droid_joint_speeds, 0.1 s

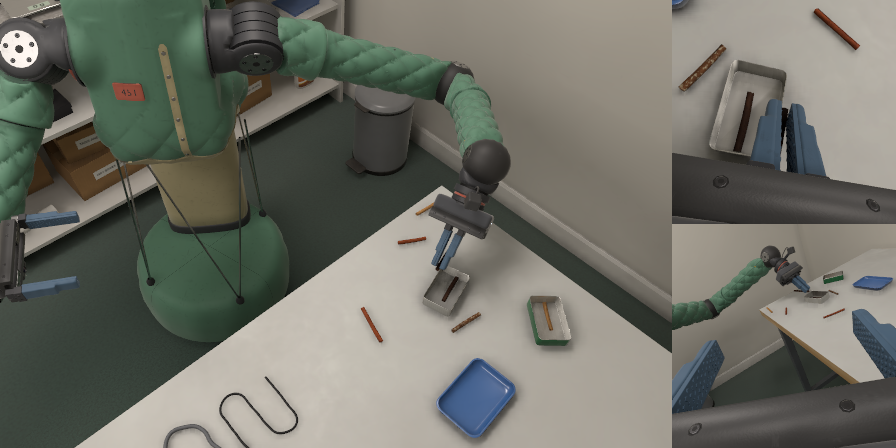R joints 41 21 -14 117 -71 76 -24, 656 -51 259, -14 99 -7, 99 13 -11, 110. L joints -21 66 36 119 -86 69 -24, 614 574 66, 56 -45 -69, -63 -78 0, 7. Torso joints 510. Camera 1217 293 949, -63 8 -77, 12 99 0

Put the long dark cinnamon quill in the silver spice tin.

[0.00, 0.01, 0.01, 0.00, 0.00, 0.00, 0.00, 0.00, 0.01, 0.01, -0.02, 0.00, 0.00, -0.01, 0.00, 0.94, 0.000]
